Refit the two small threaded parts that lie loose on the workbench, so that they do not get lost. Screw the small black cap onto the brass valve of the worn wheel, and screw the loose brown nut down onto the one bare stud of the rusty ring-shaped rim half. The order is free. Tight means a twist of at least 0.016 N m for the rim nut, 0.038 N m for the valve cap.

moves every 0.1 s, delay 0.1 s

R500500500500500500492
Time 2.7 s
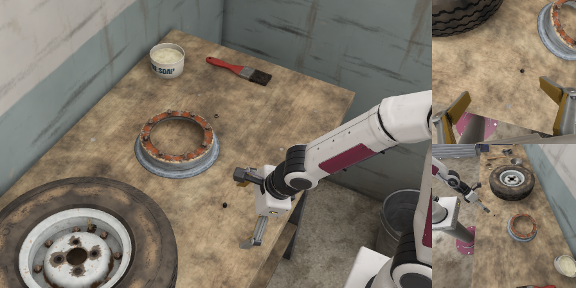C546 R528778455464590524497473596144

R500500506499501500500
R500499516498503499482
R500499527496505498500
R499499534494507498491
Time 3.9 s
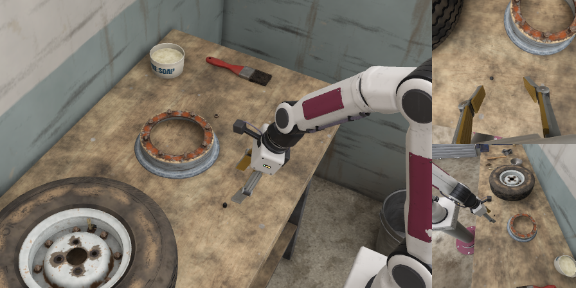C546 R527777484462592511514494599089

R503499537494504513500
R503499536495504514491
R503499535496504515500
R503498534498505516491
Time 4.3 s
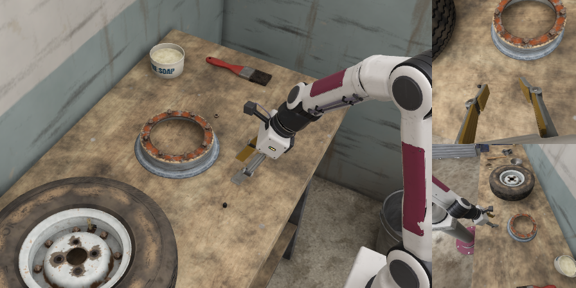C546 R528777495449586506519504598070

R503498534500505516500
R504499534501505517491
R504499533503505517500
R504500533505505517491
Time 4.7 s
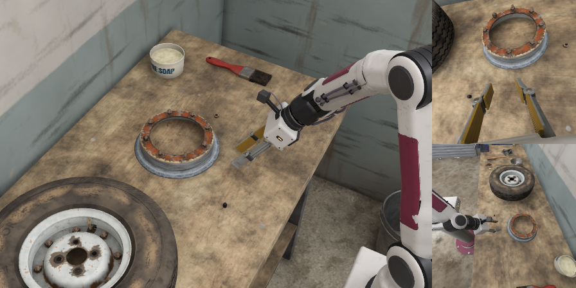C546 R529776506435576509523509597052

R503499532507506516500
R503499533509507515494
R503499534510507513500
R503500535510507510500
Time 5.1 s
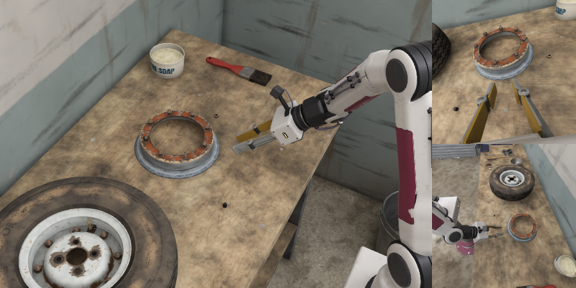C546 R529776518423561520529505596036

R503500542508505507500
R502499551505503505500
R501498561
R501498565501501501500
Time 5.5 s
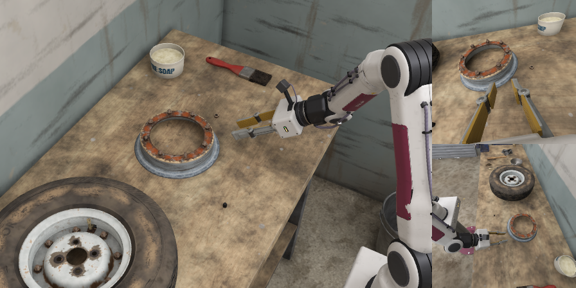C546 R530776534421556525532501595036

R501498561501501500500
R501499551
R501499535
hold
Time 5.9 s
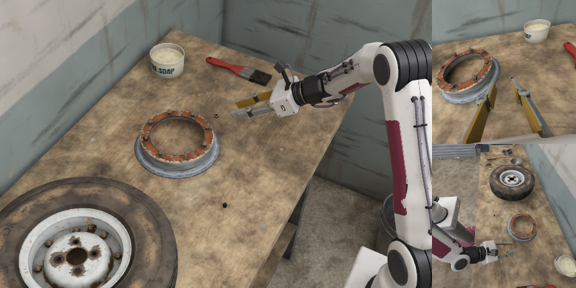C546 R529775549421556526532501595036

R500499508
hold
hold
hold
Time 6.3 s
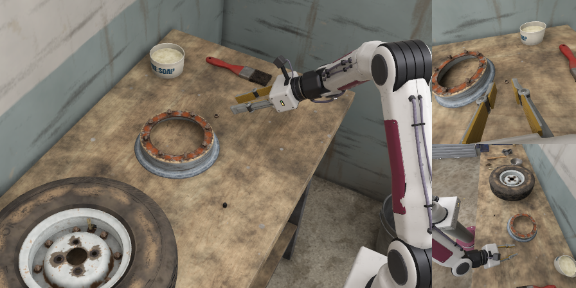C546 R529775551421556527532501595036

R494505503501498500496
R487509506501496500490
R479516510500494500500
R475518512500493500487
R476520512500493500500
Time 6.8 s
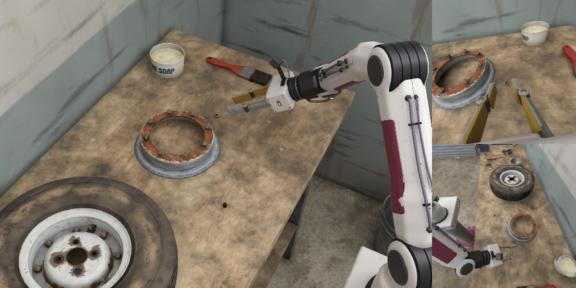C546 R525778553420556523528500596024

R479519510500494500500
R484518508
R488515505
R492510503
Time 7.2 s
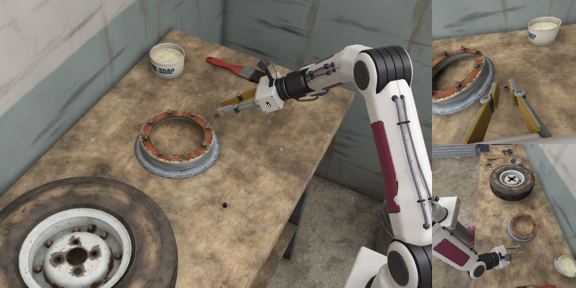C546 R518784556419556518522500598023

R496505501
hold
R500501500
hold
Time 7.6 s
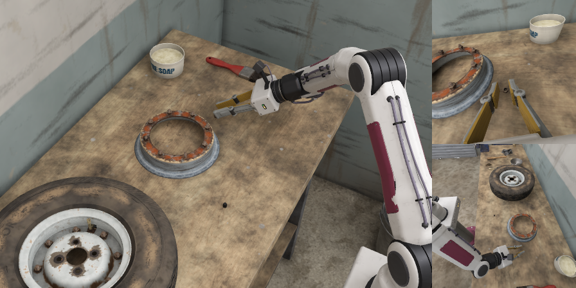C546 R517786556419556518522500598023

hold
R500501500
R500503500
R499505500
R498506501
R497506501
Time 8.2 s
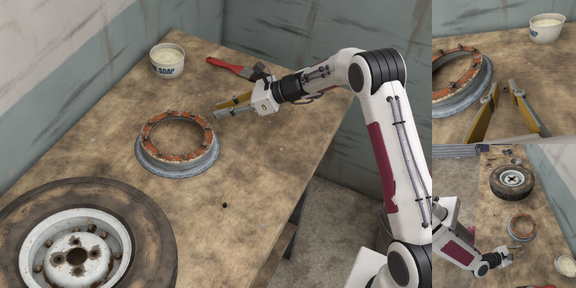C546 R517787556419556518522500598023

R496506501
R496506501
R496507501
R497507501
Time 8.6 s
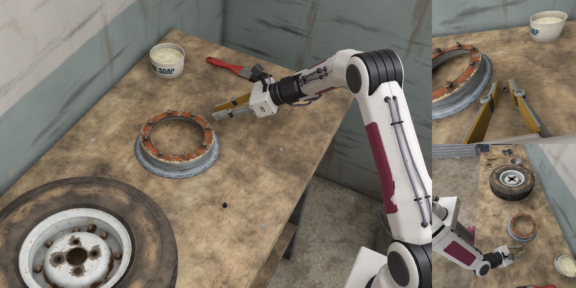C546 R516789556419556518522500598023

R497507501
R500500500
hold
hold
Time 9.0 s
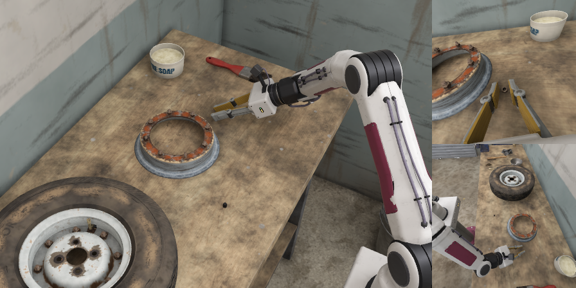C546 R515789556419555518522500598023

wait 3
R501500499500500500485
R502499499
hold
R501499500
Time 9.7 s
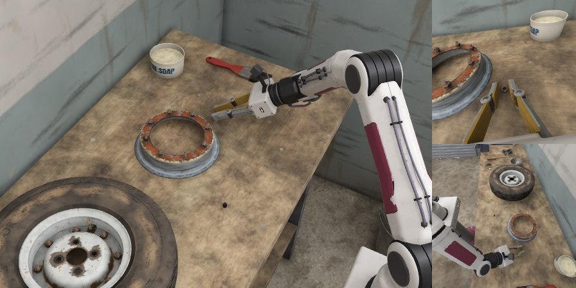C546 R516789556419555518522500598013

hold
hold
R500500500500500500495
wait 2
R502489498501500500500
R504478494502500501500
R503464485503500501504
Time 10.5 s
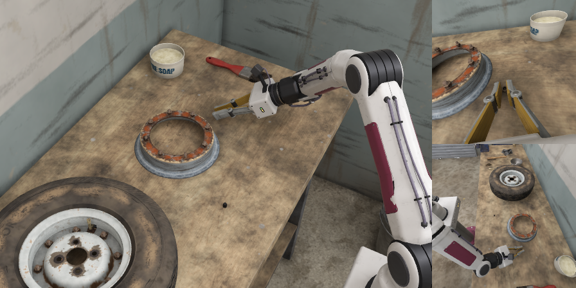C546 R516788556419555518522500598012

R500456475504499501500
R494453463504497501500
R489454453503495501500
R484464444501494501500
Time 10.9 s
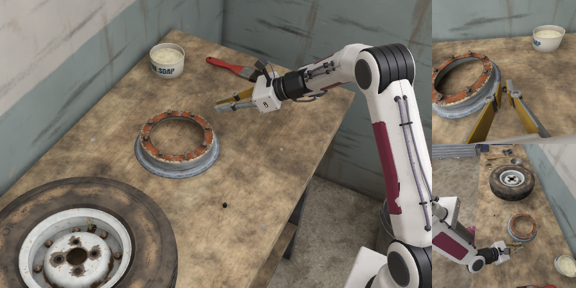C546 R516774548418553520521496598012

R482475438500493500500
R481488434498492499500
R480497432497491499500
R480503432496491499500
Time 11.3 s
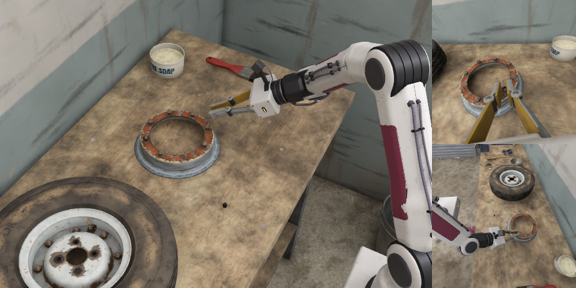C546 R511766528417553515514495599012

R481506435496491499500
R484507446497492498500
R488506458497493498500
R493504475
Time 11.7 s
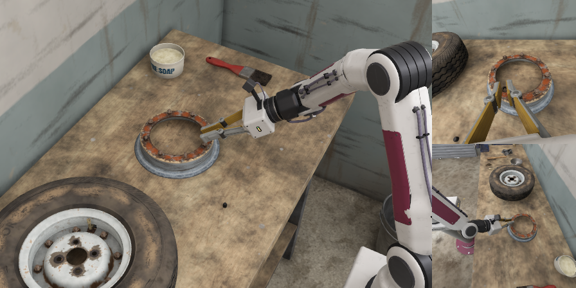C546 R506768509417555505506499600012

R497502487
hold
hold
hold
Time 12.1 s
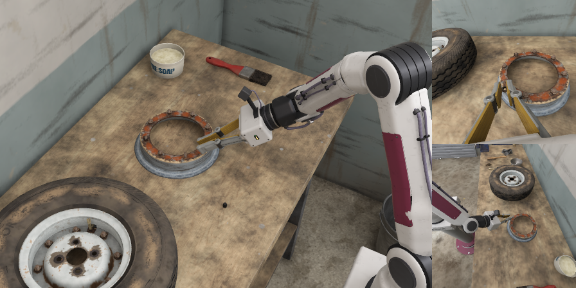C546 R505769504417556502503500600012

hold
R492502501
R484504503
R476507504
R474508504
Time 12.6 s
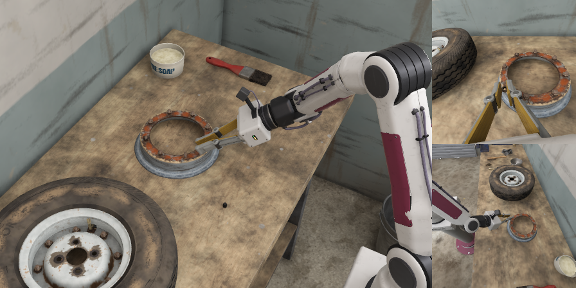C546 R502770504417556502502500600012

R478509503
R485508502
hold
hold
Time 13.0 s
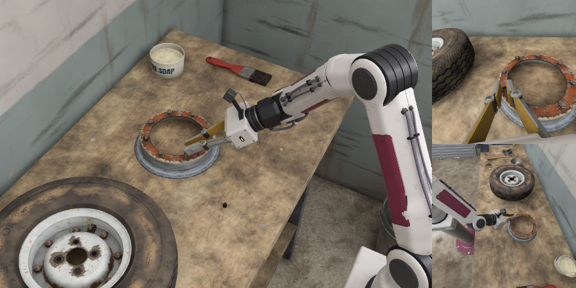C546 R495772505417556502502500600012

hold
hold
R500501500
R500502500
hold
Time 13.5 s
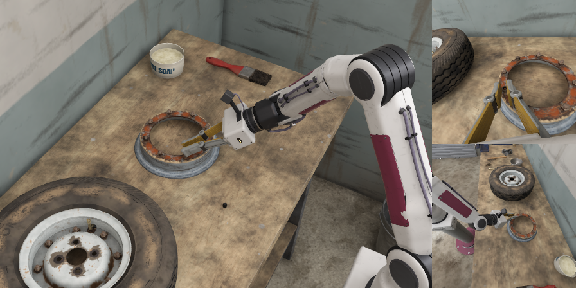C546 R495773505417556502503500600012

R500502500
R500502500
R500502500500501500500
R500502500500503500500
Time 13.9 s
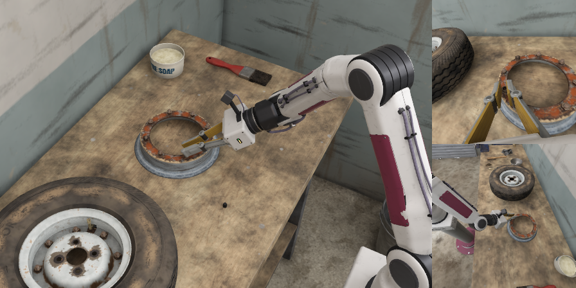C546 R495773505417556502503500600012

R500501499500506500500
R500501499500509500500
R500501499500510500500
R500501499500510500500
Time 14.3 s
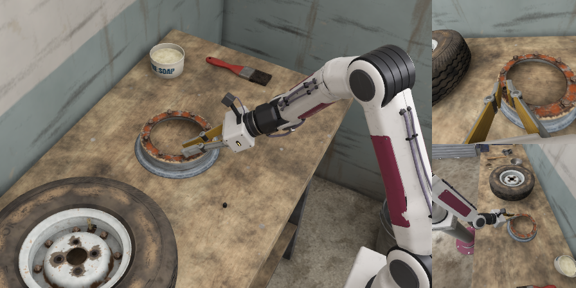C546 R495774505417555510511500599012

R500501499500509500500
R500500499499507500500
R500498500
R500498500
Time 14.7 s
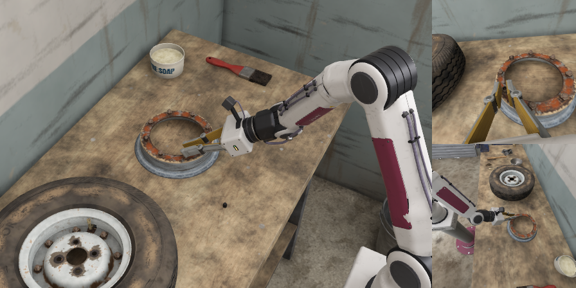C546 R495774505418555517520500598012

hold
R500498500500500500500
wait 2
R500499500500500500510
R500500500500499500505
R501503500500495500500
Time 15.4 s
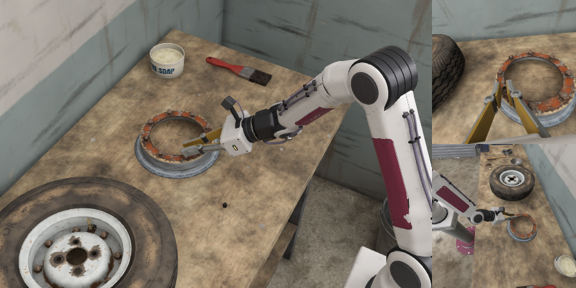C546 R495773505419556517520500598012

R503507501500490500500
R507511502500487500500
R508512503500485500500
R500509503
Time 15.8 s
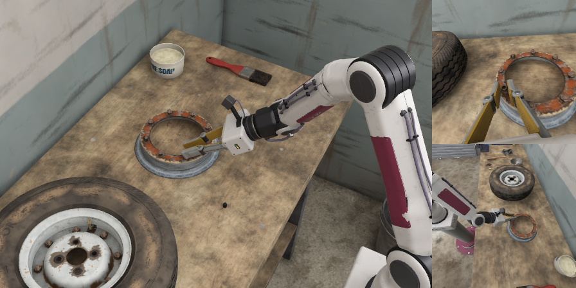C546 R496775505418556508510500599018

R488505502500493500500
R478502502
R473501501
R480501499
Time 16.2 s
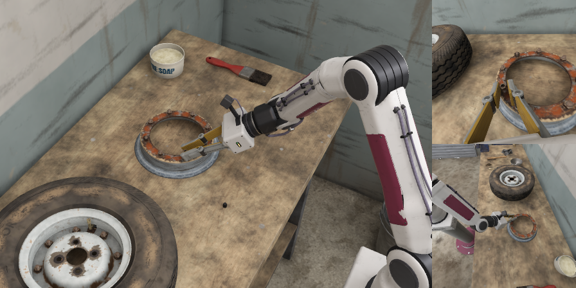C546 R492777506417556502502500600018

R489500496
R505500495
R516499495
R524500497
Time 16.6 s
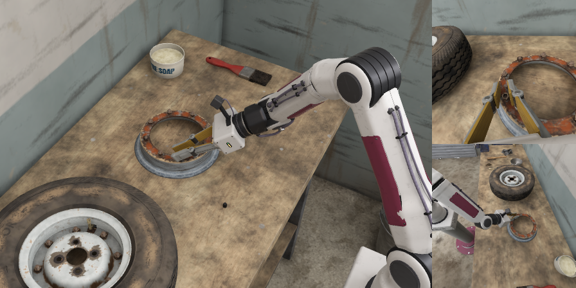C546 R490777504417556502502500600018

R527500498
R521501501
R511500505
R496500505
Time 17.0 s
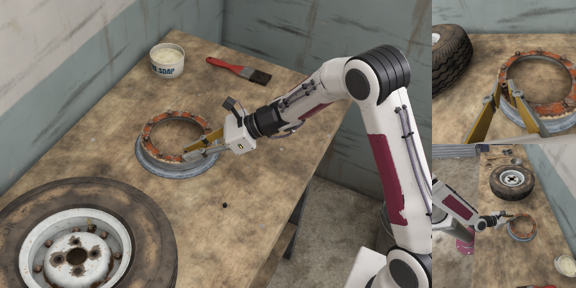C546 R497777504417556502502500600018

R483500504
R475500503
R473500503
R480500499
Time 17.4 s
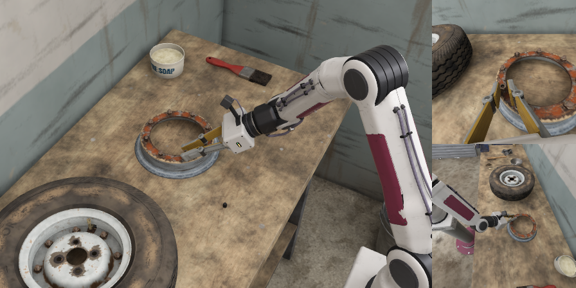C546 R491777506417556502502500600018

R490500495
R505500495
R516500496
R524499497
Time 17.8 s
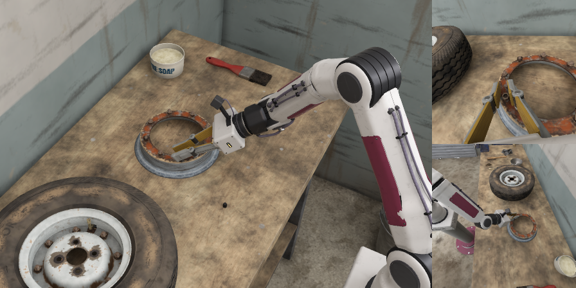C546 R490777505417556502502500600018

R527500498
R521500501
R511500504
R496500505
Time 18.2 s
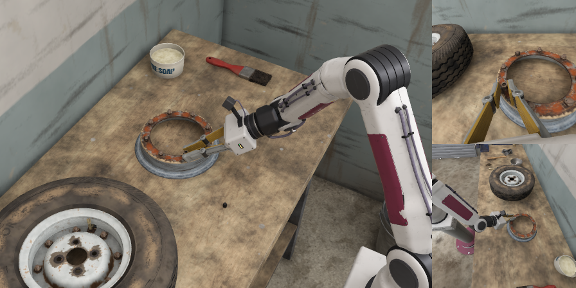C546 R497777505417556502502500600018

R483500504
R475500503
R473500503
R480500499
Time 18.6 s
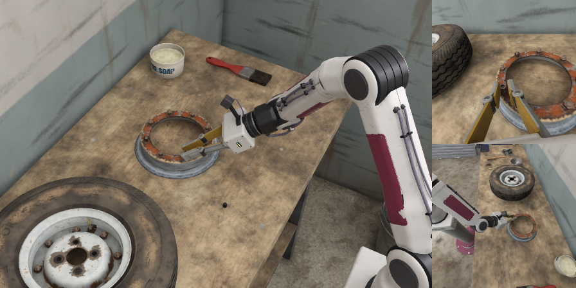C546 R493777505417556501502500600018

R489500495
R504500495
R516500496
R525500497
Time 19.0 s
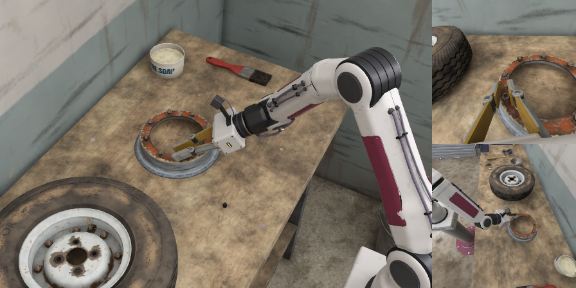C546 R490777505417556502502500600018

R527500498
R521500501
R511500504
R496500505
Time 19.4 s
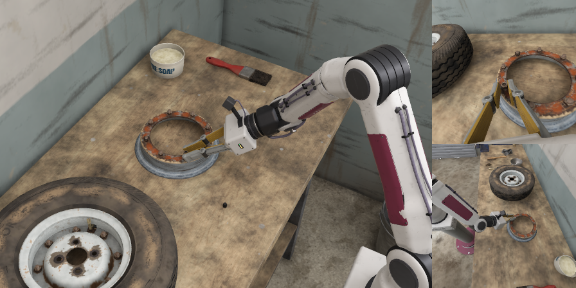C546 R497777505417556502502500600018

R483500504
R475500503
R473500502
R480500499
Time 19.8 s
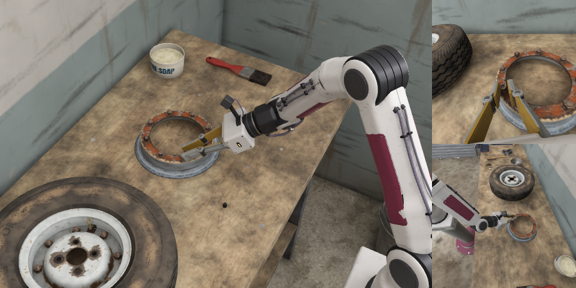C546 R493777506417556502502500600018

R490500495
R505500495
R516500496
R524500498
